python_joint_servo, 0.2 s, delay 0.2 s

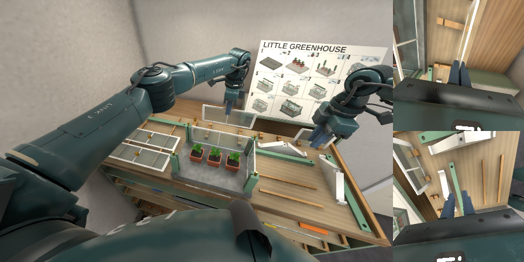R joints 108 47 -113 89 -77 81 -51, 510 -272 145, 0 0 -100, -100 0 0, 18. L joints 91 -3 -90 34 -90 89 -52, 614 23 137, 3 0 -100, 100 0 3, 2. Torso joints 409. Base. Camera 108 22 491, 69 20 -70, 27 -96 0
right.servo_j([1.882, 0.822, -1.964, 1.556, -1.352, 1.414, -0.892])
right.gripper.move(0.018)
left.servo_j([1.591, -0.057, -1.573, 0.602, -1.576, 1.560, -0.916])
left.gripper.move(0.002)
torso.move(0.409)
base.move(0.000, 0.000, 0.000)

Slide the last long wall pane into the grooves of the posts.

left.servo_j([1.698, 0.165, -1.517, 1.117, -1.510, 1.677, -0.617])
left.gripper.move(0.000)
